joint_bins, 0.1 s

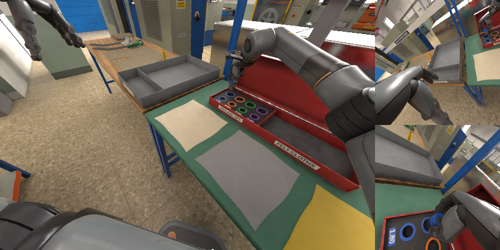R joints 92 34 -66 42 -102 65 -161, 763 -54 113, -1 0 -100, 99 16 -1, 27, tips 17 23 123, 25 67 124, 6 68 124, -14 42 56. L joints -23 97 71 109 102 -98 23, 413 445 322, 0 0 -100, -100 0 0, 96, tips 17 13 122, 29 -106 123, 6 -107 125, -18 -107 121. Torso joints 461. Base. Head 14 46. Camera 129 20 417, 68 17 -72, 25 -97 0

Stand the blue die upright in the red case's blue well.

126 126 127 125 127 125 127 34 128 128 128 128 128 128 128 128 128 128 128 128 128 128 128 128 128 128 128 255 128 128 128 128 128 128 128 128 128 128 128 128 128 128 128 128 128 128
